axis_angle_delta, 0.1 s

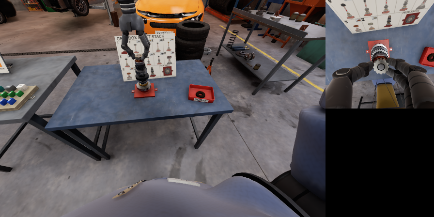R 733 89 253, -1 -3 -100, -11 -99 3, 30, tips 0 -25 176, 15 27 177, -15 27 178. Base. Camera 132 -7 525, 63 -4 -77, -6 -100 0

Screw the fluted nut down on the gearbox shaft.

position: 0.1 0.0 0.1; rotation: 0.00 0.00 -1.00 26.9; gripper: 1.5; thumb: 0.0 2.3 -0.9; index: 0.0 -1.8 -0.6; middle: 0.0 -1.9 -0.6
base: 0.0 0.0 0.0
